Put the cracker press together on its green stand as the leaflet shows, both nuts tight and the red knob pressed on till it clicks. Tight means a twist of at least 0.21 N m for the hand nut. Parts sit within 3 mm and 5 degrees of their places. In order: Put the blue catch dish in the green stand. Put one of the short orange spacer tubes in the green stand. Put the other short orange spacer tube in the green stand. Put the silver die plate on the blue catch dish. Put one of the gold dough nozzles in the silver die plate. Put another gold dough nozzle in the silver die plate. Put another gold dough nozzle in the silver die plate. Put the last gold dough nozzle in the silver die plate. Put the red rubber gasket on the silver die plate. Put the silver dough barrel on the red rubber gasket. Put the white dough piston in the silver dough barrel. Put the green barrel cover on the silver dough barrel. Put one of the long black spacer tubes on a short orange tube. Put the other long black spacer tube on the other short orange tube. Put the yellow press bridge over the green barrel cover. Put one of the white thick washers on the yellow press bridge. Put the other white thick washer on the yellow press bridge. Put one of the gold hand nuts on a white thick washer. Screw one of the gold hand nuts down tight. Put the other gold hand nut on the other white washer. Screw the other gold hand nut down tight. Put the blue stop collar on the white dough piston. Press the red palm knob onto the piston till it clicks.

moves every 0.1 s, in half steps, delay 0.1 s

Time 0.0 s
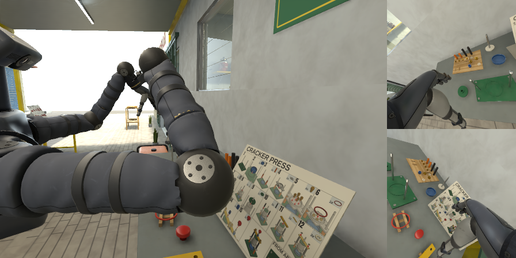C510 R494528393500600500576500564096t515488623i521606624m504606625r487607622l472604602e504528319 L446521491500600500423500436096t515512623i521394624m504394625r487393622l472396602e375531491

hold
R500496500 L500496500
R500488500e500488500 L500488500e500488500
R500476500e500474500 L500476500e500476500
R498464499e501464498 L498464499e500464500
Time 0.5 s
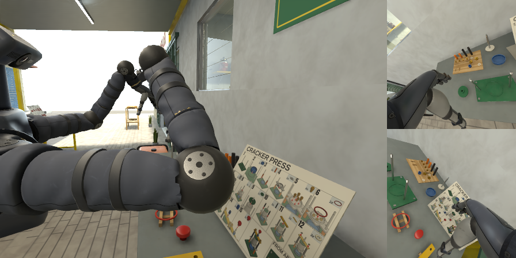C510 R495527393500600500576500564096t515488623i521606624m504606625r487607622l472604602e504527319 L446520491500600500423500436096t515512623i521394624m504394625r487393622l472396602e375530491

R498454499e501454498 L499454497e500454500
R500446500e500448500 L498446499e502446501
R500442500e500448504 L500442500e503446499
R500448500e500452504 L500448500e503450499
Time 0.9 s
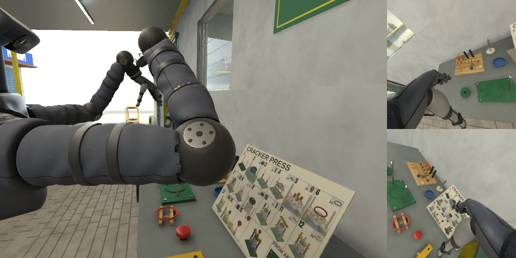C510 R494515393500600500577500564096t515488623i521606624m504606625r487607622l472604602e504517319 L446508491500600500424500436096t515512623i521394624m504394625r487393622l472396602e375520491

R500456500e500456500 L500454500e500456500
R500458500e501458498 L500458500e500458500
R498456499e500456500 L500456500e500456500
R498456499e500456500 L500456500e500456500
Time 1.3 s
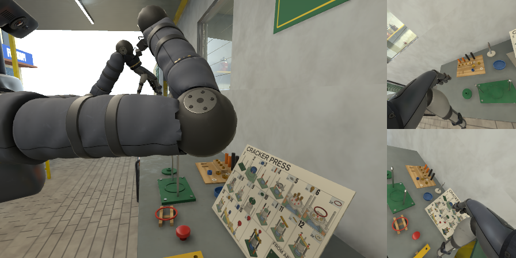C510 R495505393500600500576500564096t515488623i521606624m504606625r487607622l472604602e504507320 L446498491500600500423500436096t515512623i521394624m504394625r487393622l472396602e375509491

R500456500e500456500 L500456500e500456500
R500456500e500456500 L500456500e500456500
R500458500e500458500 L500456500e500456500
R500460500e500458500 L500458500e500458500
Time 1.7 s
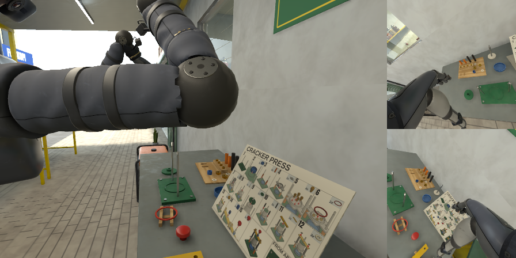C510 R494495393500600500576500564096t515488623i521606624m504606625r487607622l472604602e504497320 L446488491500600500423500436096t515512623i521394624m504394625r487393622l472396602e375499491

R500458500e501458498 L498458499e498458499
R500460500e501458498 L498462499e497460503
R498470499e500466496 L500472500e495468502
R498484499e500480496 L500484500e497482501
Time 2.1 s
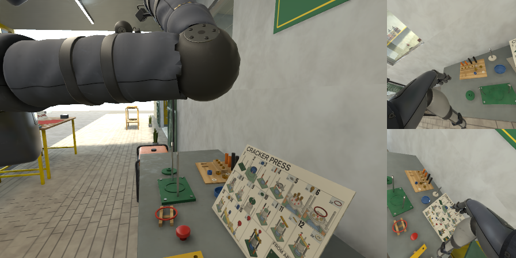C510 R494486393500600500576500564096t515488623i521606624m504606625r487607622l472604602e504487320 L446479491500600500424500436096t515512623i521394624m504394625r487393622l472396602e375490491

hold
hold
hold
hold
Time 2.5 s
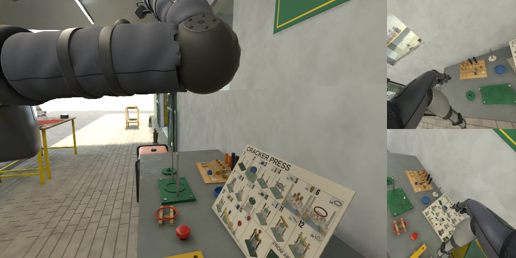C510 R494486393500600500577500564096t515488623i521606624m504606625r487607622l472604602e504485319 L446478491500600500423500436096t515512623i521394624m504394625r487393622l472396602e375488491

hold
B500500502
B502500509
B505500521
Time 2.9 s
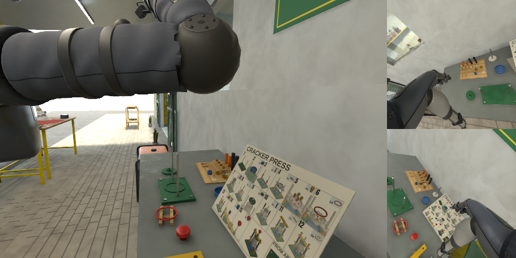C510 R494485393500600500576500565096t515488623i521606624m504606625r487607622l472604602e504485319 L446478491500600500424500436096t515512623i521394624m504394625r487393622l472396602e374488491

B507500534
L499502508 B509500546
R499500508 L495502507 B511501556
B513501563
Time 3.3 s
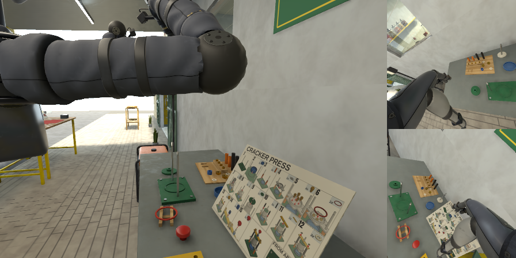C510 R493485406500600500570500571096t515488623i521606624m504606625r487607622l472604602e509485334 L435478499500600500430500429096t515512623i521394624m504394625r487393622l472396602e364488493

B514501568
B514501572
B515501575
L497498500 B515501575
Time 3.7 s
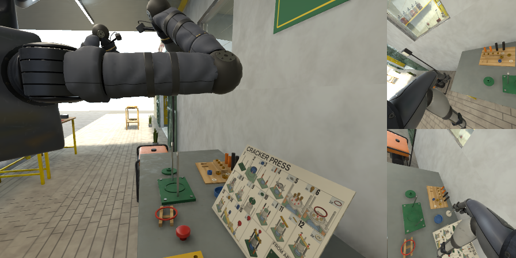C510 R483485439500600500551500586096t515488623i521606624m504606625r487607622l472604602e515485368 L404478515500600500449500414096t515512623i521394624m504394625r487393622l472396602e340488493

R497498500 B515501573
B514501568
B513501561
L502498496 B511501553
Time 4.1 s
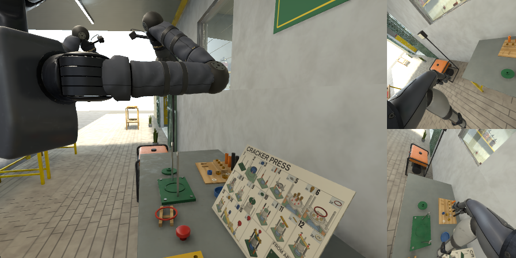C510 R468485463500600500533500594096t515488623i521606624m504606625r487607622l472604602e514485404 L377478523500600500466500406096t515512623i521394624m504394625r487393622l472396602e316488487

B509501543
B506500532
R502500496 L503498498 B504500520
R504500495 L505498497 B502500508
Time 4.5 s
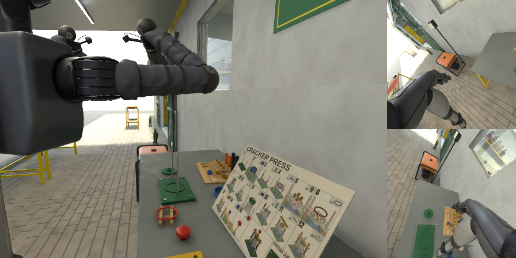C510 R455485479500600500519500598096t515488623i521606624m504606625r487607622l472604602e509485426 L356478525500600500480500402096t515512623i521394624m504394625r487393622l472396602e301488481

B507500501
B518500499
L503502505 B530500499
B541500499
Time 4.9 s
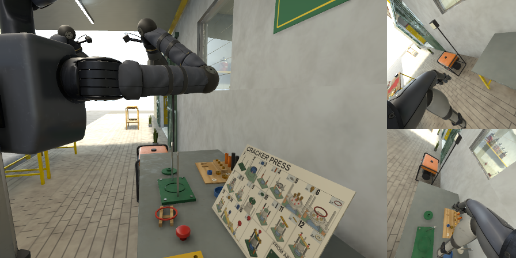C510 R456485483500600501519499598096t515488623i521606624m504606625r487607622l472604602e510485432 L356477528500600501481501402096t515512623i521394624m504394625r487393622l472396602e301488483

B550500499
B555500498
B558500498
R501498495 B558500499
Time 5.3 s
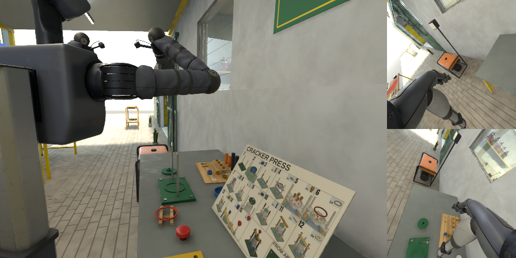C510 R460486504500600500519500598096t515488623i521606624m504606625r487607622l472604602e514485452 L360478549500600500481500402096t515512623i521394624m504394625r487393622l472396602e305488504

B556500499
B550500499
B542500499
B532500500
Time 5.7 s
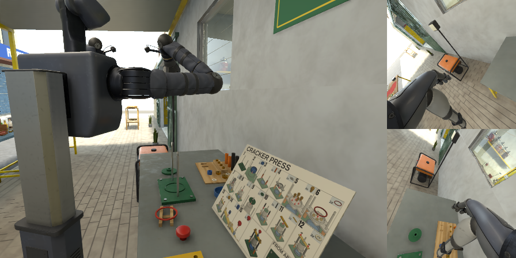C510 R465486530500600500519501598096t515488623i521606624m504606625r487607622l472604602e519485475 L366478576500600500481500402096t515512623i521394624m504394625r487393622l472396602e310488528

B520500500
B507500499
B501500495
B502500488
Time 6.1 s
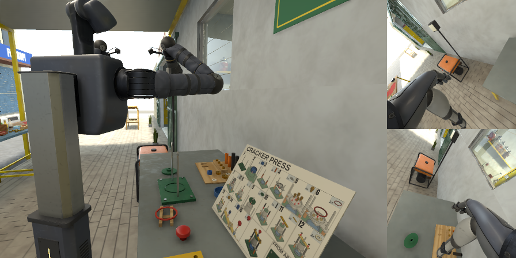C510 R467486537500600499520501598096t515488623i521606624m504606625r487607622l472604602e521485484 L368478583500600500480500402096t515512623i521394624m504394625r487393622l472396602e312488538

B504500479
L505504509 B506500470
R507504507 B508500462
B510500454
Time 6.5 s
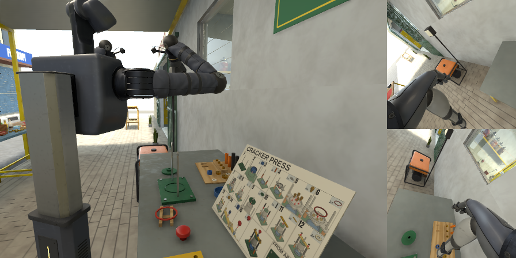C510 R475485532500600500527500596096t515488623i521606624m504606625r487607622l472604602e524485478 L379478586500600500473500404096t515512623i521394624m504394625r487393622l472396602e319488544

L504498495 B511500447
B512499441
B513499435
B514499431
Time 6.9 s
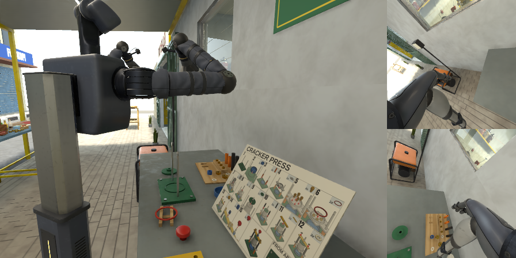C510 R492485521500600500543500590096t515488623i521606624m504606625r487607622l472604602e531485461 L407478590500600500457500410096t515512623i521394624m504394625r487393622l472396602e339488559

L503500503 B516499427
B517499423
R502500497 B517499421
L502498497 B516499419
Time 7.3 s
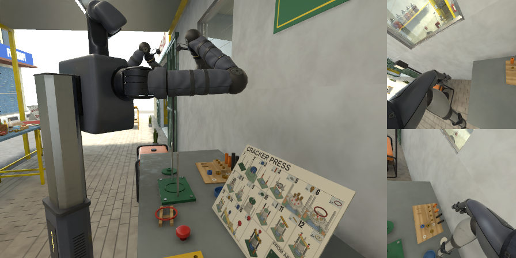C510 R512485504500600500562500579096t515488623i521606624m504606625r487607622l472604602e536485437 L445478590500600500438500422096t515512623i521394624m504394625r487393622l472396602e371488574

L500498496 B517499418
B517499419
B517499420
B516499422
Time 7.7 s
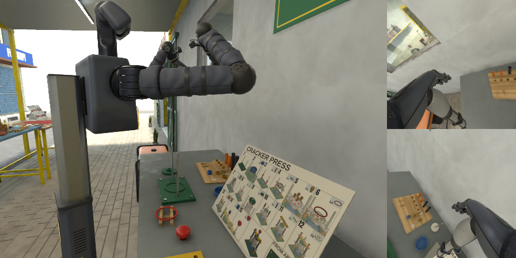C510 R528485479500600500579500561096t515488623i521606624m504606625r487607622l472604602e535485408 L484478579500600500421500439096t515512623i521394624m504394625r487393622l472396602e409488583

B515499425
B515499430
B514499435
B512499440
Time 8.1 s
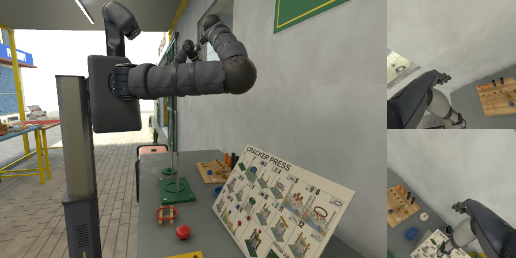C510 R537485457500600500590500544096t515488623i521606624m504606625r487607622l472604602e528485383 L514478564500600500410500456096t515512623i521394624m504394625r487393622l472396602e445488582

L498500502 B511499447
R498498502 B510499455
B508499462
R498500504 L496500502 B507499470
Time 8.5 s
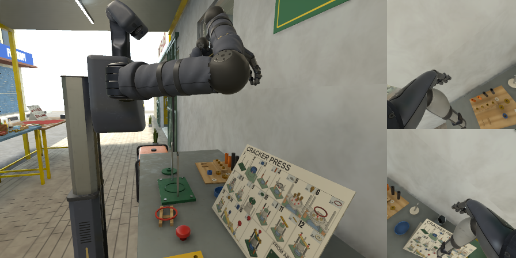C510 R541485436500600500596500527096t515488623i521606624m504606625r487607622l472604602e519485366 L537478545500600500404500473096t515512623i521394624m504394625r487393622l472396602e470488576

B505499478
B503500487
R498498502 L497500504 B501500495
L497498504
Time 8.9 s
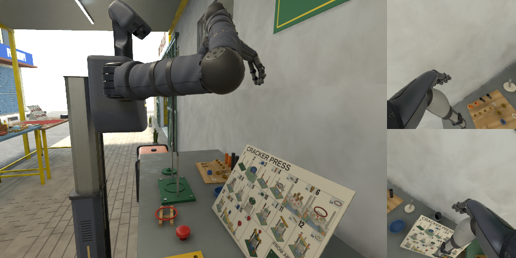C510 R541486429500600500598500521096t515488623i521606624m504606625r487607622l472604602e515485360 L544478539500600500402500479096t515512623i521394624m504394625r487393622l472396602e481488572

hold
hold
R500500500
hold
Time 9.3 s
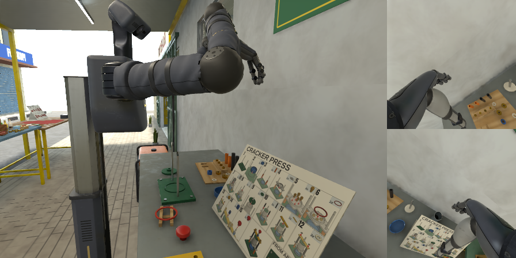C510 R541485430500600500598500521096t515488623i521606624m504606625r487607622l472604602e515485360 L543478539500600500402500479096t515512623i521394624m504394625r487393622l472396602e481488572

hold
hold
E502502
E516515
E537535
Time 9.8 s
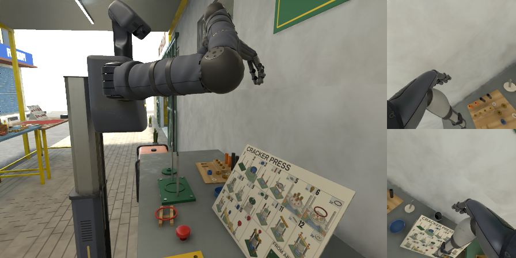C510 R541485430500600500598500521096t515488623i521606624m504606625r487607622l472604602e515485360 L543478539500600500402500479096t515512623i521394624m504394625r487393622l472396602e481488572

E552548
E548543
hold
hold
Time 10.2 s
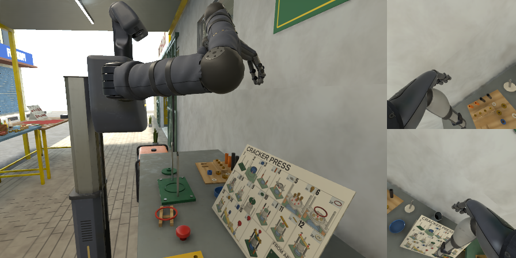C510 R541485430500600500598500521096t515488623i521606624m504606625r487607622l472604602e515485360 L543478539500600500402500479096t515512623i521394624m504394625r487393622l472396602e481488572

hold
hold
hold
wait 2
R499500506500508500500e500484502
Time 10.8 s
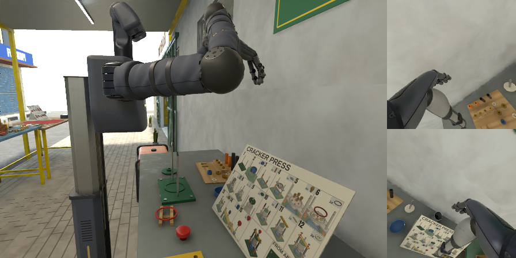C510 R541485430500600500598500521096t515488623i521606624m504606625r487607622l472604602e515485360 L543478539500600500402500479096t515512623i521394624m504394625r487393622l472396602e481488572

R497502514500518500500e501470506
R496512520500526500500e505472511
R496526524500532500500e510480519
R495538528500534500500e510474523
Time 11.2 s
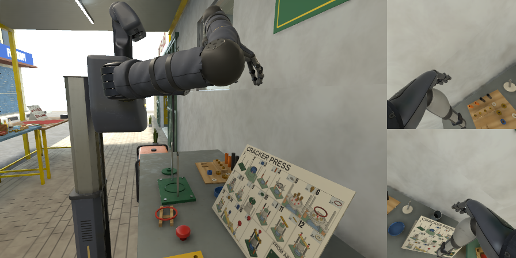C510 R540487432500600500600500509096t515488623i521606624m504606625r487607622l472604602e515480361 L543478539500600500402500479096t515512623i521394624m504394625r487393622l472396602e481488572

R495544530500536500500e508466523
R495546528500536500500e509466529
R495548528500538500500e511466533
R495550528500538500500e512468539
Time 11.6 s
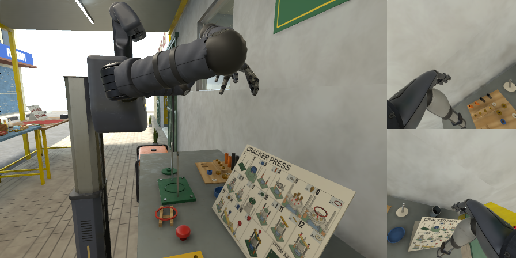C510 R539496438500600500598500482096t515488623i521606624m504606625r487607622l472604602e517474367 L543478539500600500402500479096t515512623i521394624m504394625r487393622l472396602e481488572

R495550530500536500500e514472544
R495552530500536500500e513472548
R495554528500538500500e513474552
R497556528500538500500e511474555
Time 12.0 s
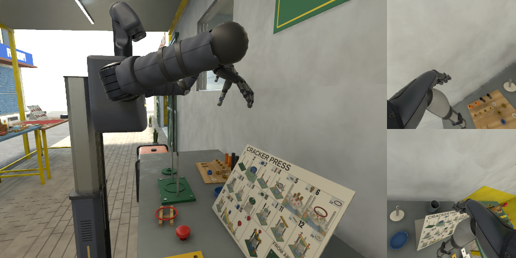C510 R538507445500600500589500455096t515488623i521606624m504606625r487607622l472604602e520467376 L543478539500600500402500479096t515512623i521394624m504394625r487393622l472396602e481488572

R495556530500536500500e510476559
R495556528500536498500e508476561
R495560528500538500500e506478565
R495562528500538500500e503482567
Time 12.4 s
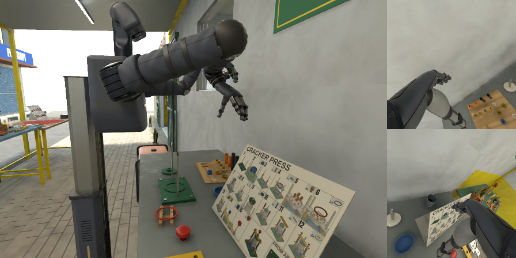C510 R537520451500600500573500432096t515488623i521606624m504606625r487607622l472604602e522462389 L543478539500600500402500479096t515512623i521394624m504394625r487393622l472396602e481488572

R495562528500536500500e503488569
R495562528500536500500e501492568
R495564528502536500500e503510567
R495568528502536500500
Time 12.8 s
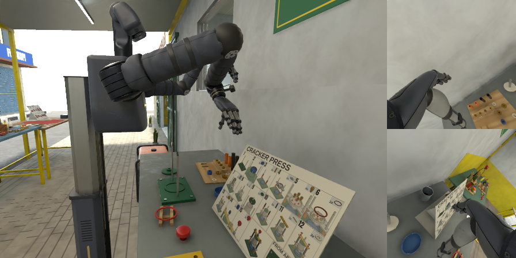C510 R536534457500600499550500414096t515488623i521606624m504606625r487607622l472604602e523459405 L543478539500600500402500479096t515512623i521394624m504394625r487393622l472396602e481488572

R497572528500538500500
R497578528500538500500
R495582526500536500500
R496578524500530500500
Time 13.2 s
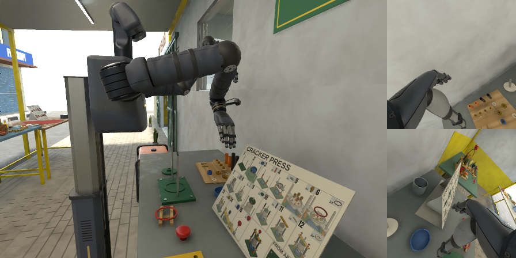C510 R535550463500600500523500403096t515488623i521606624m504606625r487607622l472604602e525470417 L543478539500600500402500479096t515512623i521394624m504394625r487393622l472396602e481488572

R496574520500526500500
R496572516502520498500
R497576510502514498500
R500586504
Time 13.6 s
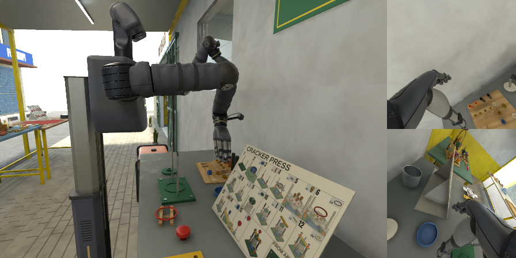C510 R535567468500600500503500400096t515488623i521606624m504606625r487607622l472604602e525483425 L543478539500600500402500479096t515512623i521394624m504394625r487393622l472396602e481488572

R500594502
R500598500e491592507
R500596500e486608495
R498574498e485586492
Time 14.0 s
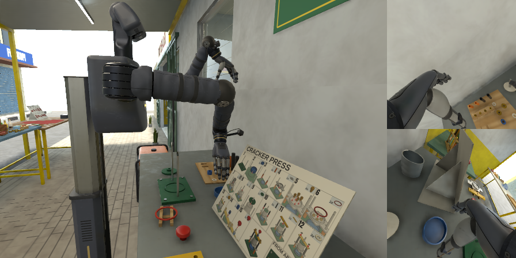C510 R535588469500600500500500400096t515488623i521606624m504606625r487607622l472604602e524499429 L543478539500600500402500479096t515512623i521394624m504394625r487393622l472396602e481488572

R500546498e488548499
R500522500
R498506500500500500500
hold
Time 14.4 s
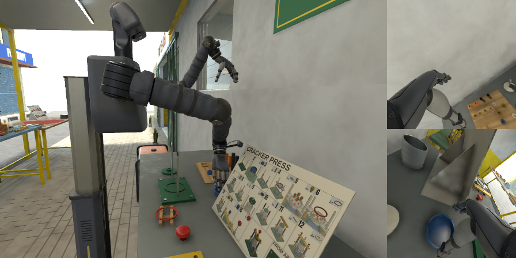C510 R535600469500600500500500400096t515488623i521606624m504606625r487607622l472604602e521512428 L543478539500600500402500479096t515512623i521394624m504394625r487393622l472396602e481488572

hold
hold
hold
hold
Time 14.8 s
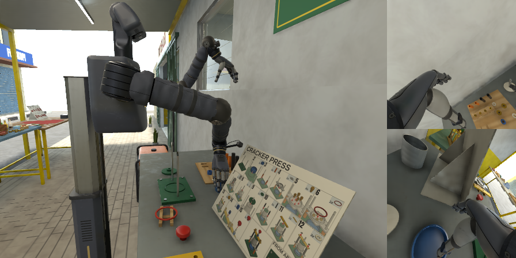C510 R534600468500600500500500400096t515488623i521606624m504606625r487607622l472604602e521512428 L543478539500600500402500479096t515512623i521394624m504394625r487393622l472396602e481488572

hold
R501492508e498506502
R504484520e493514507
R510488543e481524528
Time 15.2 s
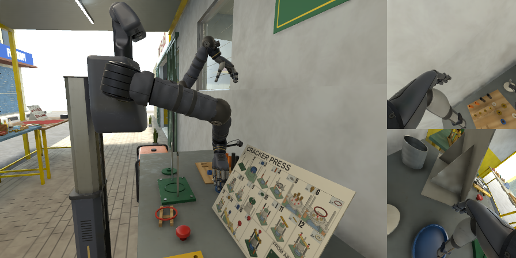C510 R535598470500600500500500400096t515488623i521606624m504606625r487607622l472604602e521512428 L543478539500600500402500479096t515512623i521394624m504394625r487393622l472396602e481488572

R512498560e469534551
R509508551e467536547
R505514529e475530528
R503512510
